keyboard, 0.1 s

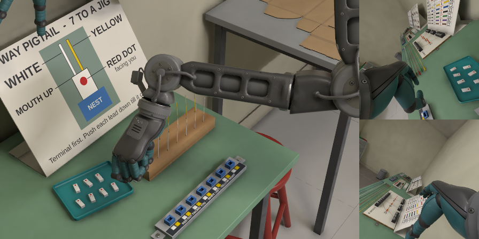R -309 536 898, -27 91 -31, -61 -41 -68, 96, tips 15 -12 123, 21 106 124, 4 106 125, -13 107 122. L -96 812 789, 8 100 -5, 64 -1 77, 8, tips 17 -31 107, 18 -63 108, 6 -43 75, -10 -40 66. Base. Camera 941, -1 64 77, 100 1 0

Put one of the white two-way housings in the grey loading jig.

L> a11 f8 w5 e2
